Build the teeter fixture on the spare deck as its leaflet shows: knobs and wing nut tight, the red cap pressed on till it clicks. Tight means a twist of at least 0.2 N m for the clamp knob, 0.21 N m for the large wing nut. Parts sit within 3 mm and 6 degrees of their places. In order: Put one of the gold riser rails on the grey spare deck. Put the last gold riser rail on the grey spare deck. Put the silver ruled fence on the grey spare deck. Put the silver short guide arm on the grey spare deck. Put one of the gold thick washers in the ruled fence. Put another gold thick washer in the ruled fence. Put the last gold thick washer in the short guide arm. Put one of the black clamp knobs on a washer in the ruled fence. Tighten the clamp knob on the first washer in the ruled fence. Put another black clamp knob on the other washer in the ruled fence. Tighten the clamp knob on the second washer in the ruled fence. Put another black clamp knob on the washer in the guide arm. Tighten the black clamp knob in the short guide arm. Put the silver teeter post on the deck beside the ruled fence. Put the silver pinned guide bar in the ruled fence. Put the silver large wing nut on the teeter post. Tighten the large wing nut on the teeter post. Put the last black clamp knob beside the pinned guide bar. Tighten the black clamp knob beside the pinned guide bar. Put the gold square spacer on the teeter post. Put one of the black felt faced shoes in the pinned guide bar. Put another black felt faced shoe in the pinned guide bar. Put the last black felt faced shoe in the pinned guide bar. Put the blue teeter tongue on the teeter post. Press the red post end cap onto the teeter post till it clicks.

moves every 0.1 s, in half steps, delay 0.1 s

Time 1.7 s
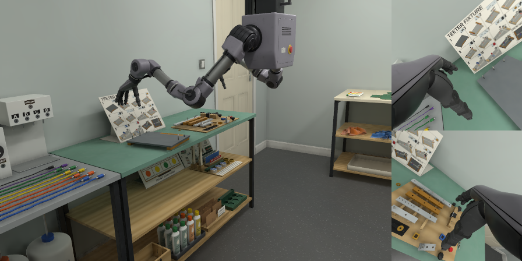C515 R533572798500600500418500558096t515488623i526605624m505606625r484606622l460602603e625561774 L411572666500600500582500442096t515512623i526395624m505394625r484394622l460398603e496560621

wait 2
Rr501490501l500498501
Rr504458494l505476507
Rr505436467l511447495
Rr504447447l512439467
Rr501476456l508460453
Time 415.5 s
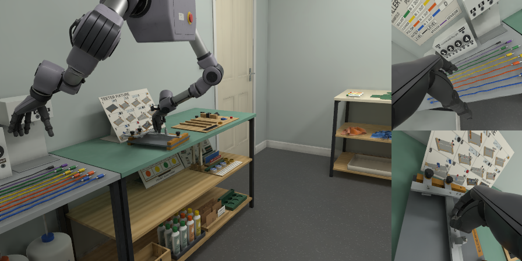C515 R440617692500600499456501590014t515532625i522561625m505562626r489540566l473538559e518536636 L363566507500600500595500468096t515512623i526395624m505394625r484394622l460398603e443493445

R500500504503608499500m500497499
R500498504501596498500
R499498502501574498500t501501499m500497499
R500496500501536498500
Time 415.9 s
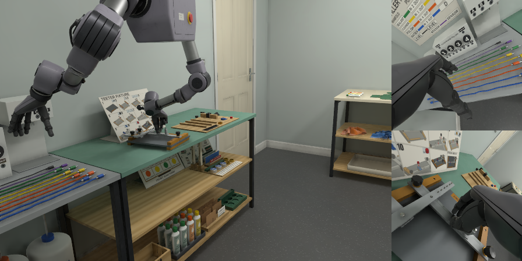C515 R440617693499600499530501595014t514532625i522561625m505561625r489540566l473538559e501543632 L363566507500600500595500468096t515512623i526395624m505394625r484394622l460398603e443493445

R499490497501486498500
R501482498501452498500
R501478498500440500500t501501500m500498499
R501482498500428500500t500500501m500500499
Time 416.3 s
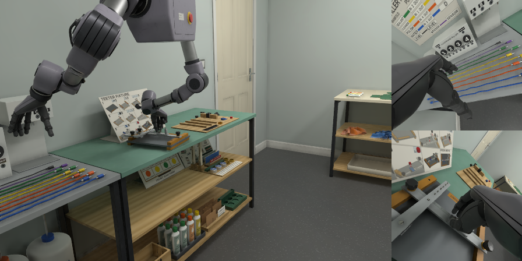C515 R440615693500600500529500596012t515533624i522561625m505560625r489540566l473538559e502543631 L363566507500600500595500468096t515512623i526395624m505394625r484394622l460398603e442493445

R501488498500406500500m500502501
R502494495500390500500m500503501
R502496495499384502500
R503496497499390502500
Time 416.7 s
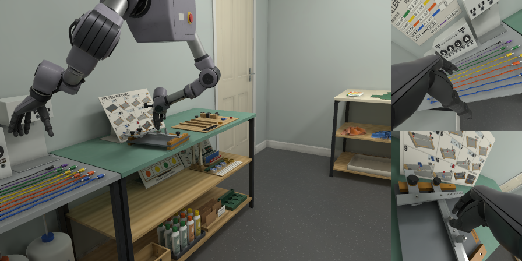C515 R440612693501600500464500593013t515533625i522561625m505560625r489540566l473538559e518537635 L363566507500600500595500468096t515512623i526395624m505394625r484394622l460398603e442493445

R503496499499400502500
R503498499499408502500
R503500499499410502500t500499500
R504498502497412501500
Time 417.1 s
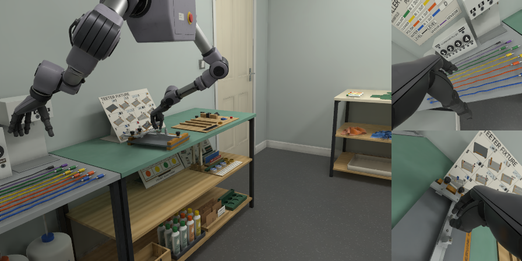C515 R441612692501600501410501543013t515533625i522561625m505562625r489540566l473538559e528528650 L363566507500600500595500468096t515512623i526395624m505394625r484394622l460398603e442493445

R504498502497410501500
R504498502497412501500
R502498501498412499500
R501496503498402499500
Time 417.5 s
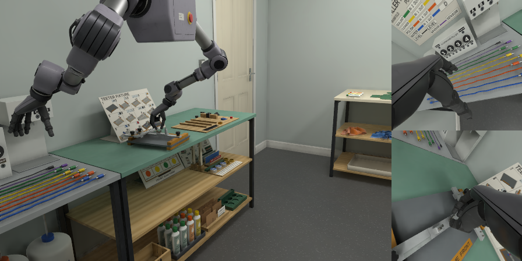C515 R442612692500600501402501480014t515532625i522561625m505562625r489540566l473538559e527519670 L363566508500600500595500468096t515512623i526395624m505394625r484394622l460398603e442493445

R501496503496392498500
R503496503496386498500
R501498503496388500500
R500498504498404499500
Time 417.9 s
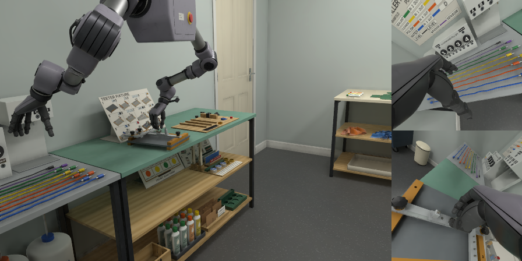C515 R443612692500600501444501417014t515532625i522561625m505562625r489540566l473538559e513522679 L363566508500600500595500468096t515512623i526395624m505394625r484394622l460398603e442493445

R498498504499428497500
R501498503499458497500
hold
R500500500
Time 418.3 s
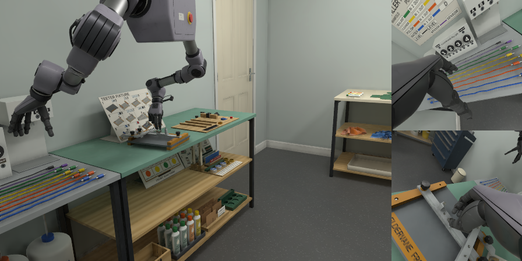C515 R442612693499600500495500400014t515532625i522561625m505562625r489540566l473538559e500529677 L363566507500600500595500468096t515512623i526395624m505394625r484394622l460398603e443493445

hold
hold
R500508500
R500518500
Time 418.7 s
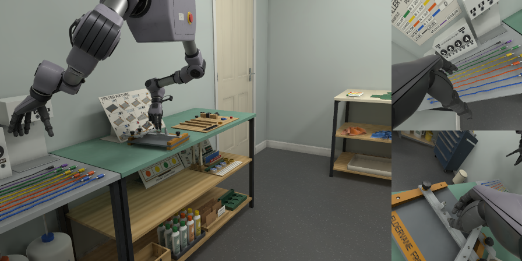C515 R442612693499600500496500400014t515532625i522561625m505562625r489540566l473538559e499529676 L363566507500600500595500468096t515512623i526395624m505394625r484394622l460398603e442493445

R500522500500502500500
R500520500500508500500
R501514498500528500500
R501506498500552500500
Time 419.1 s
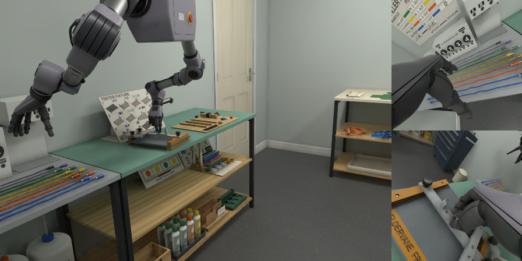C515 R442616693500600500493500400014t515532625i522561625m505562625r489540566l473538559e497531675 L363566508500600500595500468096t515512623i526395624m505394625r484394622l460398603e442493445

R503500499500576500500
R499498497500594500500
R498500495500604500500
R497500497501604503500
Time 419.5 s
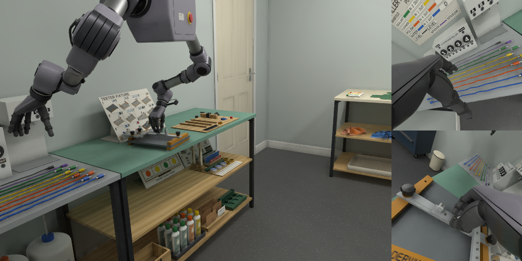C515 R442617692501600500444501417015t515532625i522561625m505562626r489540566l473538559e509525677 L363566508500600500595500468096t515512623i526395624m505394625r484394622l460398603e442493445

R497500497501604503500t500501499
R496500498501598503500m500498500
R496500498501592503500
R496498498501586503500m500497499
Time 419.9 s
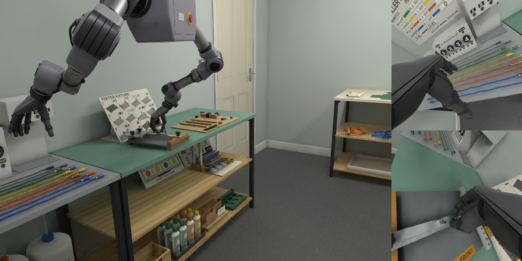C515 R442617692501600500403501477015t515532624i522561625m505563626r489540566l473538559e523522669 L363566508500600500595500468096t515512623i526395624m505394625r484394622l460398603e442493445

R496498500502582501500
R496500500502582501500
R496500500504584502500
R497500501502584501500m500497499
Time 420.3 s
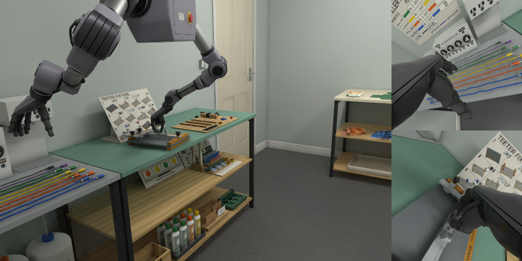C515 R441617692501600499408501539015t515532624i522561625m505562626r489540566l473538559e526529651 L363566507500600500595500468096t515512623i526395624m505394625r484394622l460398603e442493445

R497500501502594501500
R497500503503602499500t501501501
R497500503503606499500
R498500504503608499500
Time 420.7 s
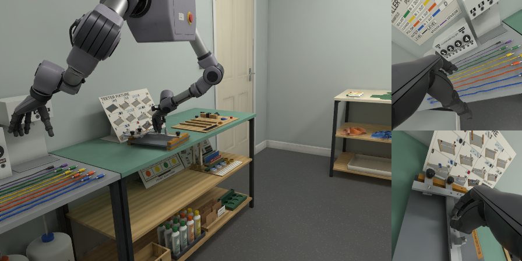C515 R440617692500600499453501588015t515532624i522561625m505562626r489540566l473538559e518536637 L363566507500600500595500468096t515512623i526395624m505394625r484394622l460398603e443493445

R500500504503608499500t501501500
R498500504501600498500
R499498502501580498500t501501499m500497499
R499496502501544498500
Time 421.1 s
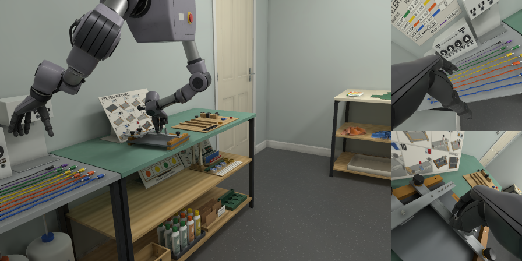C515 R440617693499600499528501596014t515532625i522561625m505561625r489540566l473538559e502543632 L363566507500600500595500468096t515512623i526395624m505394625r484394622l460398603e443493445

R500490500501494498500t501502499
R501484498501456498500
R502480496501442498500m500499499
R499480497500430500500t499500500
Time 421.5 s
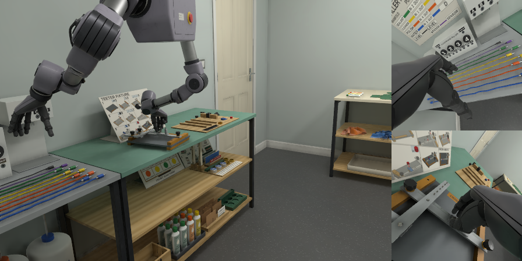C515 R440615693500600500531500595013t516533624i522561625m505560625r489540566l473538559e501543632 L363566507500600500595500468096t515512623i526395624m505394625r484394622l460398603e442493445

R501486498499412502500m500502500
R503492497499394502500m500502501
R504496495499388502500m500502501
R502498496499388502500
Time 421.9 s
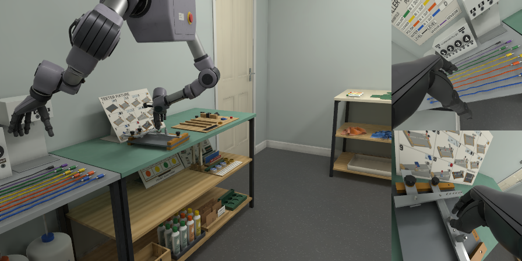C515 R440612693501600500469500595013t515533624i522561625m505560625r489540566l473538559e517537635 L363566507500600500595500468096t515512623i526395624m505394625r484394622l460398603e442493445

R503498497499400502500
R503498499499406502500
R504498500499410502500
R504498502499414502500
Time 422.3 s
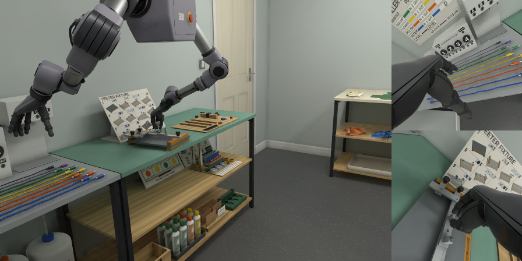C515 R441612692501600500411501546013t515533624i522561625m505561625r489540566l473538559e528528649 L363566507500600500595500468096t515512623i526395624m505394625r484394622l460398603e442493445

R504500502497416501500
R502498501498414499500
R502496501498414499500
R502498501496406498500
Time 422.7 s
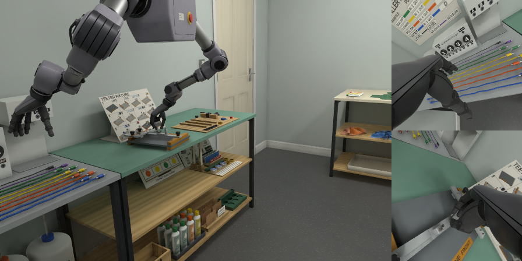C515 R442612692500600502401501484013t515533624i522561625m505561625r489540566l473538559e527520669 L363566508500600500595500468096t515512623i526395624m505394625r484394622l460398603e442493445

R501498503496396498500
R501496503496388500500
R501498503496384500500
R500498504498398499500
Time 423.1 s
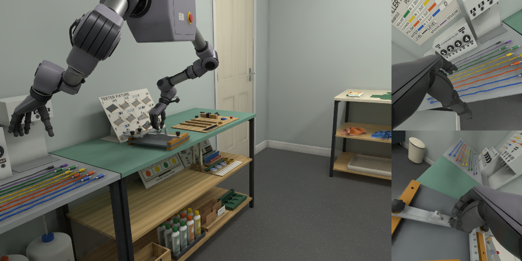C515 R443612692500600501438501421013t515533624i522561625m505561625r489540566l473538559e514521679 L363566508500600500595500468096t515512623i526395624m505394625r484394622l460398603e442493445

R499498502499422497500
R502498501499450497500
R499498502499478497500
R499500502499494497500
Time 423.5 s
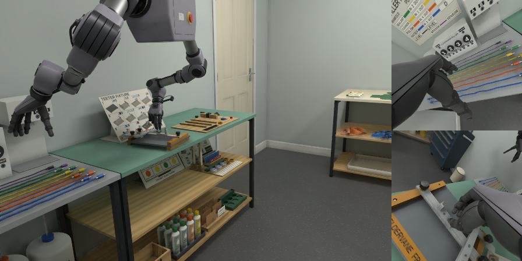C515 R442612693499600500493500400013t515533624i522561625m505561625r489540566l473538559e501529677 L363566507500600500595500468096t515512623i526395624m505394625r484394622l460398603e443493445

R500500500
hold
R500506500
R500516500
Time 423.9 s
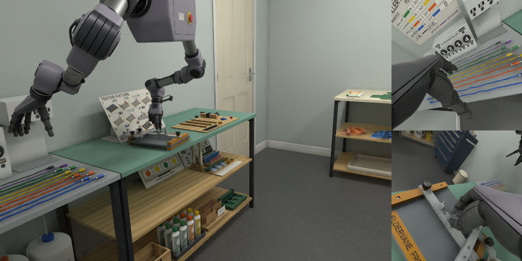C515 R443612693500600500496500400013t515533624i522561625m505561625r489540566l473538559e499529676 L363566507500600500595500468096t515512623i526395624m505394625r484394622l460398603e442493445

R500522500500502500500
R500520500500506500500
R501514498500520500500
R501508498500544500500
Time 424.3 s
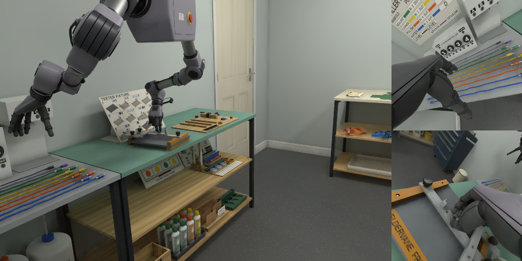C515 R443616693500600500494500400013t515533624i522561625m505561625r489540566l473538559e497531675 L363566507500600500595500468096t515512623i526395624m505394625r484394622l460398603e442493445

R501502498500570500500
R499500497502590501500
R500500496500602500500
R497500497500606500500
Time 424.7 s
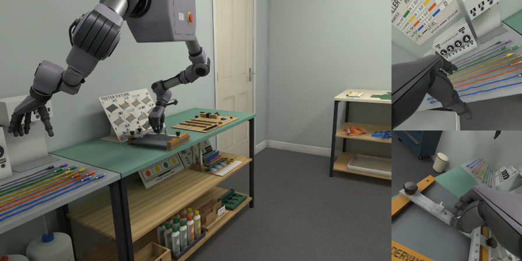C515 R442617693500600500449501414014t515533624i522561625m505562625r489540566l473538559e508526676 L363566508500600500595500468096t515512623i526395624m505394625r484394622l460398603e442493445

R496500498501604503500t501500500
R497500497501598503500
R496500498501592503500
R496500498501586503500m500498499
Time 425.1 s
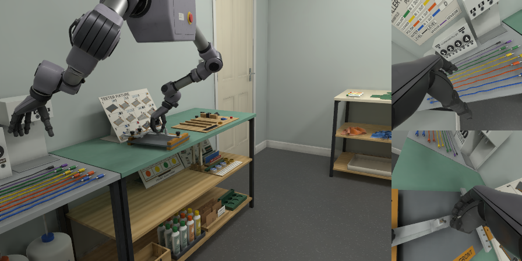C515 R442617692501600500404501473015t515532624i522561625m505563626r489540566l473538559e523522670 L363566507500600500595500468096t515512623i526395624m505394625r484394622l460398603e442493445

R496498498502584501500
R496498500502582501500m500497499
R496500500504582502500
R497500501504582502500
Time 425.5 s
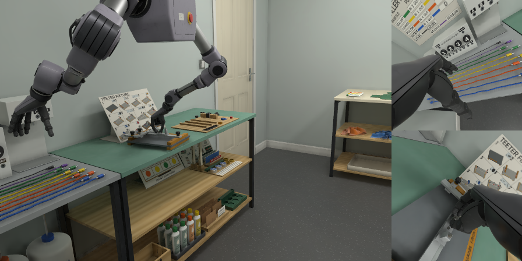C515 R441617692501600499406501535015t515532624i522561625m505563625r489540566l473538559e526528652 L363566507500600500595500468096t515512623i526395624m505394625r484394622l460398603e442493445

R497500501503592499500
R497502503503600499500t501501500m500497499
R497500503503608499500t500501500
R498500504503606499500m500497499
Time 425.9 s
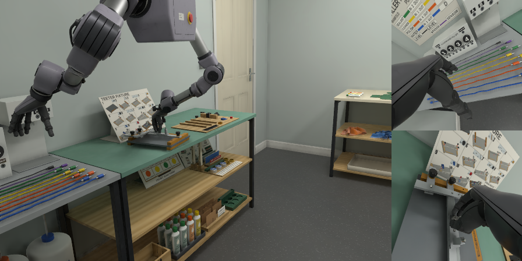C515 R440617692500600499449501586015t515532624i522561625m505562625r489540566l473538559e519535638 L363566507500600500595500468096t515512623i526395624m505394625r484394622l460398603e443493445

R498500505503608499500m500497499
R500500504503604499500
R501498503501584498500
R499498502501556498500
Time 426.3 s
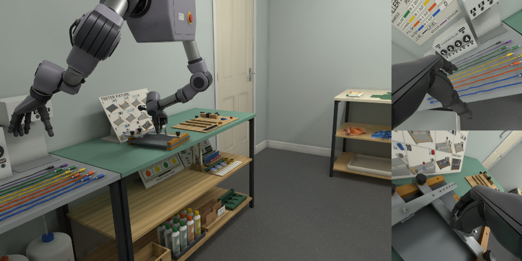C515 R440617693499600500524501597014t515531625i522561625m505561625r489540566l473538559e503542632 L363566507500600500595500468096t515512623i526395624m505394625r484394622l460398603e443493445

R500492500501508498500t501502500
R499486497501464498500
R502482496501444498500
R501480498500438500500
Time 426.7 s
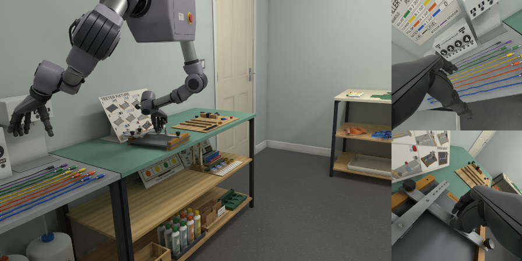C515 R440616693500600500533500594013t515533625i522561625m505560625r489540566l473538559e500543632 L363566507500600500595500468096t515512623i526395624m505394625r484394622l460398603e442493445

R501484498500418500500t500499500m500501501
R502490496500396500500m500502501
R502496495499388502500
R502498496499388502500
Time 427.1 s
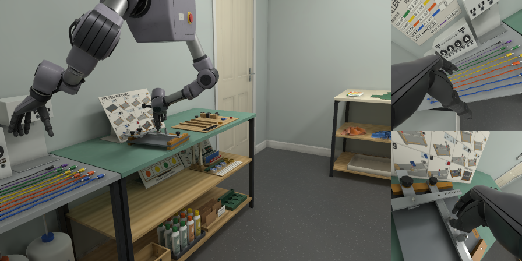C515 R440613693501600500474500597013t515533625i522561625m505560625r489540566l473538559e515538634 L363566507500600500595500468096t515512623i526395624m505394625r484394622l460398603e442493445

R503498499499394502500
R504498500499404502500
R504496500499410502500
R504498500497412501500
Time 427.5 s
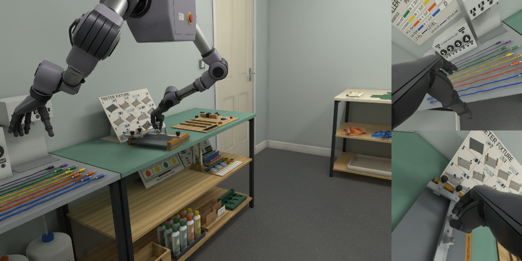C515 R441612692501600501414500551014t515532625i522561625m505561625r489540566l473538559e527529648 L363566508500600500595500468096t515512623i526395624m505394625r484394622l460398603e442493445

R502498501497414501500
R502500501498414499500
R502498501498414499500
R504498502498408499500
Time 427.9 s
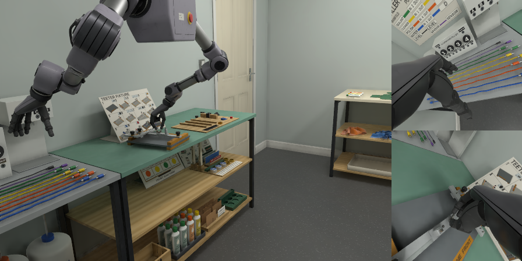C515 R442613692501600501401501489014t515532625i522561625m505561626r489540566l473538559e527521667 L363566508500600500595500468096t515512623i526395624m505394625r484394622l460398603e442493445

R503496503498400499500
R501498503496390498500
R500496504496386500500
R501498503496394498500
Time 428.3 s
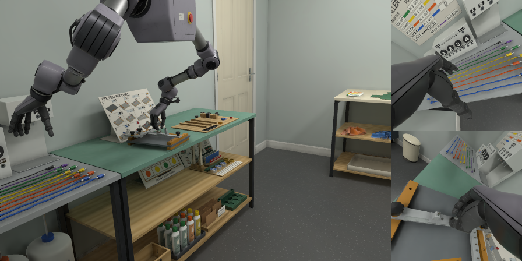C515 R443613692500600502434502425014t515532625i522561625m505561626r489540566l473538559e516521679 L363566508500600500595500468096t515512623i526395624m505394625r484394622l460398603e442493445

R501498503497412497500
R499498502499440497500
R499498502499470497500
R499500502499490497500
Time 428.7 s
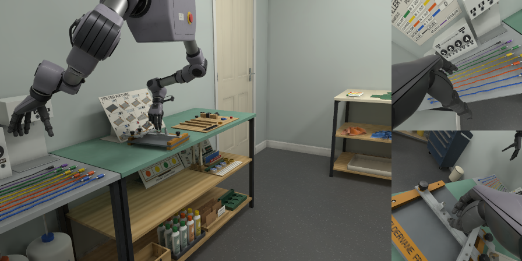C515 R443612693499600500492500400014t515532625i522561625m505561626r489540566l473538559e501529677 L363566507500600500595500468096t515512623i526395624m505394625r484394622l460398603e443493445

R500500500
hold
R500502500
R500512500
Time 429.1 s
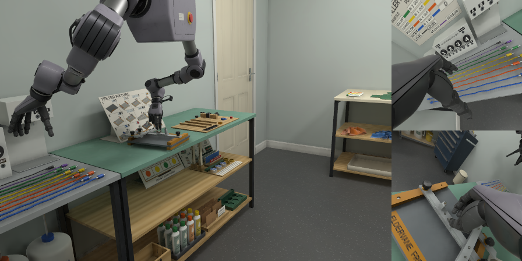C515 R443612693500600500496500400014t515532625i522561625m505561626r489540566l473538559e499530676 L363566507500600500595500468096t515512623i526395624m505394625r484394622l460398603e442493445

R500520500
R500522500500504500500
R500518500500516500500
R501510498500538500500
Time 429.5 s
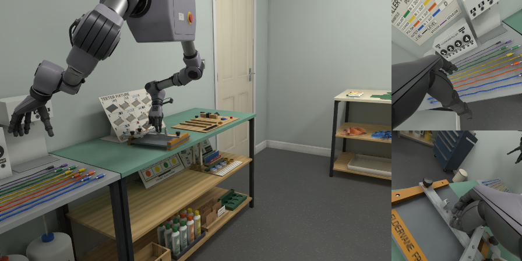C515 R443616693500600500493500400014t515532625i522561625m505561626r489540566l473538559e497531675 L363566507500600500595500468096t515512623i526395624m505394625r484394622l460398603e442493445

R501504498502560501500
R501500498502584501500
R498500495500600500500
R497500497499606502500
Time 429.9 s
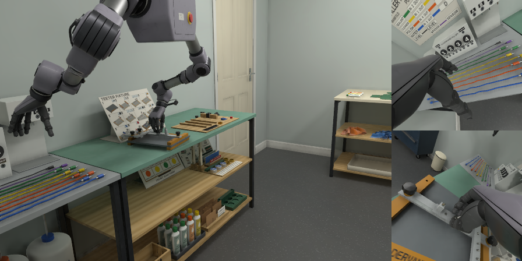C515 R443617693501600501446501416014t515532625i522561625m505562626r489540566l473538559e507527676 L363566508500600500595500468096t515512623i526395624m505394625r484394622l460398603e442493445

R497500497501604503500
R499500497501600503500m500499499
R496500498501596503500
R496498500501588503500m500498499
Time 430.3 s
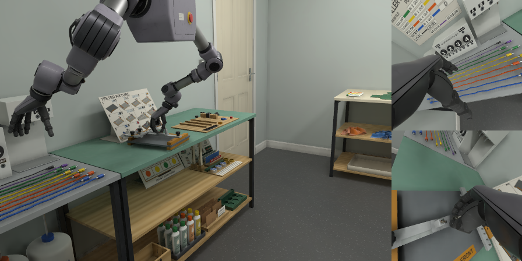C515 R442617692501600500403501476015t515532625i522561625m505563626r489540566l473538559e522522671 L363566507500600500595500468096t515512623i526395624m505394625r484394622l460398603e442493445

R496498500501584503500
R496498500502584501500
R496500498502582501500m500497499
R496500500504582502500
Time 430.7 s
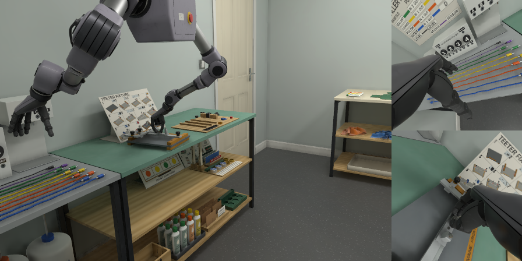C515 R441617692501600499407501537015t515532625i522561625m505563626r489540566l473538559e526528654 L363566507500600500595500468096t515512623i526395624m505394625r484394622l460398603e442493445

R497500501503590499500
R497500501503600499500m500497499
R497500503503606499500
R498500505503608499500
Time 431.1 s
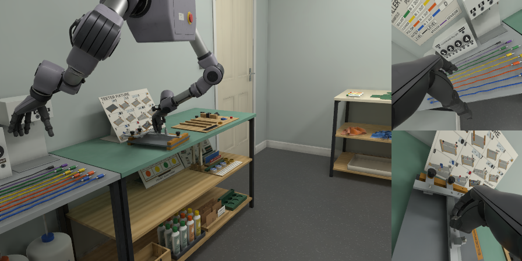C515 R441617692500600499451501587015t515532625i522561625m505562625r489540566l473538559e520535639 L363566508500600500595500468096t515512623i526395624m505394625r484394622l460398603e442493445

R498500505503608499500m500496499
R500500504503608499500
R501500503501592498500t500502499
R499498502501566498500
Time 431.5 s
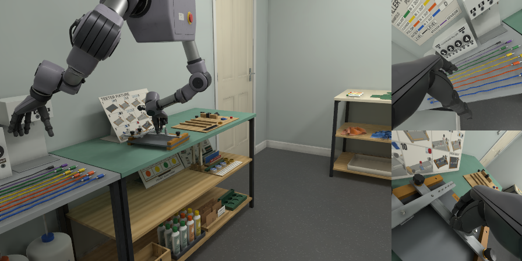C515 R440617694499600500527501596015t515531625i522561625m505561625r489540566l473538559e504542632 L363566507500600500595500468096t515512623i526395624m505394625r484394622l460398603e443493445

R500494500501524498500
R499488497501476498500m500498499
R501482498501448498500t501502500
R501478498500438500500t501501500m500499499
